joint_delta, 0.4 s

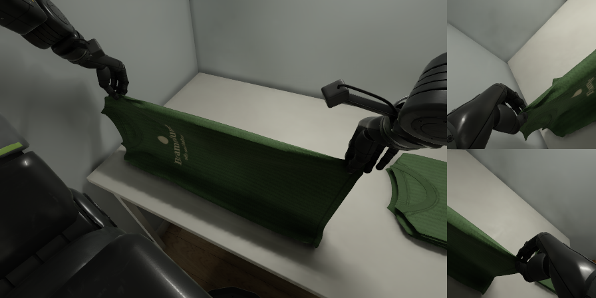R joints 102 21 -83 111 72 -91 78, 422 8 231, -13 -3 -99, 97 20 -13, 1, tips 16 42 123, 21 59 126, 4 57 125, -13 52 122, -27 55 109. L joints 1 147 -53 103 4 25 124, 300 610 230, -15 7 -99, -97 -20 13, 1, tips 16 -42 122, 21 -59 125, 4 -57 125, -13 -53 122, -28 -55 110. Torso joints 274. Base. Head 37 46. Camera 83 51 562, 52 42 -75, 60 -80 -3

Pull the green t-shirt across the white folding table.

R512506521541556466531499t502520491i499484494m500493498r500500500l500499500 L580500482524327545628499t501482492i499512496m500506497r500500500l500500500 B500500500
